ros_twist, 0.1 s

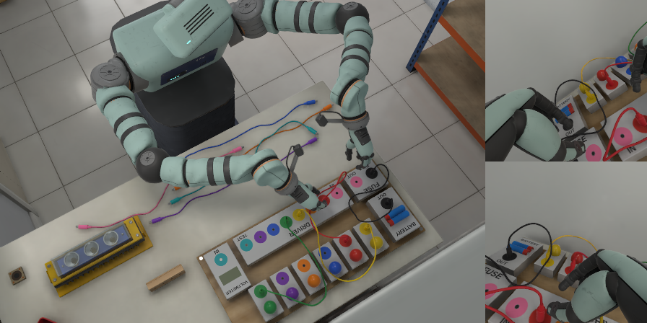R 715 103 952, 1 58 -81, 100 -1 1, 10, tips 13 23 104, 13 55 106, 5 36 59. L 689 218 1001, 7 -14 -99, -99 -14 -5, 10, tips 13 -23 104, 13 -56 105, 6 -36 63. Base. Camera 982 -268 2180, -34 19 -92, 50 86 -1

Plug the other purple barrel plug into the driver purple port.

right_twist: {linear: {x: -0.058, y: -0.108, z: 0.121}, angular: {x: -0.66, y: 0.04, z: -0.09}}
right_gripper: {position: 0.011}
right_thumb: {thumb_x: 0.000, thumb_y: 0.000, thumb_z: 0.000}
right_index: {index_x: -0.009, index_y: 0.008, index_z: 0.000}
right_middle: {middle_x: 0.000, middle_y: 0.000, middle_z: 0.000}
left_twist: {linear: {x: -0.078, y: -0.006, z: -0.013}, angular: {x: 0.45, y: 0.05, z: 0.00}}
left_gripper: {position: 0.011}
left_thumb: {thumb_x: 0.000, thumb_y: 0.000, thumb_z: 0.000}
left_index: {index_x: 0.000, index_y: 0.000, index_z: 0.000}
left_middle: {middle_x: 0.000, middle_y: 0.000, middle_z: 0.000}
cmd_vel: {linear: {x: 0.000, y: 0.000}, angular: {z: 0.00}}
